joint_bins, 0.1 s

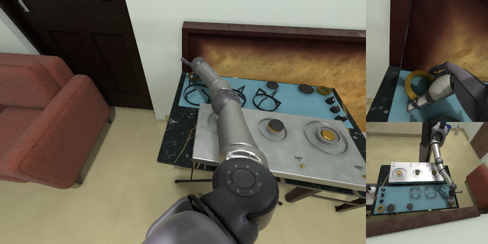R joints 69 50 114 31 -131 -47 80, 617 -572 740, 40 7 -91, 17 -99 0, 60, tips 13 -11 103, 12 88 104, 5 36 62, -8 34 55. Torso joints 632. Base. Head -40 55. Camera 106 -49 1294, 44 -37 -82, -64 -77 0

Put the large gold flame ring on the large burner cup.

128 128 128 128 128 128 128 191 128 128 128 128 128 128 128 128 128 128 128 128 128 128 128 128 128 128
